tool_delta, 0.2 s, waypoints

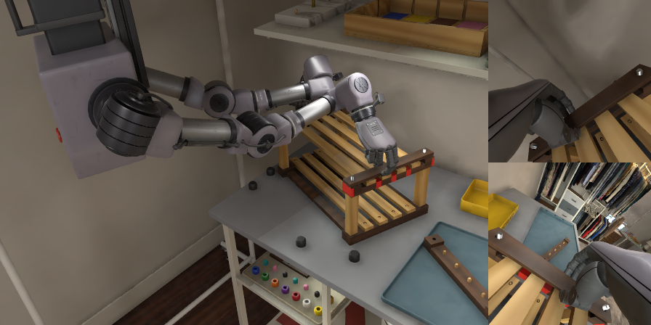R 298 707 1026, 2 100 -2, 42 -3 -91, 26, tips 15 26 124, 22 67 125, 5 68 125, -11 40 63, -27 38 57. L 135 707 1389, -1 100 3, 40 3 -92, 27, tips 15 -26 124, 22 -67 125, 5 -67 125, -11 -40 63, -27 -38 57. Base. Camera 924, -6 54 84, 99 11 0

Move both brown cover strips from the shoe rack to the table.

R500500500500500500486t502524492i499487496m500488495r500500498l500500498 L499499501500500500485t503477493i499512497m500513495r500500498l500500498 B500500500
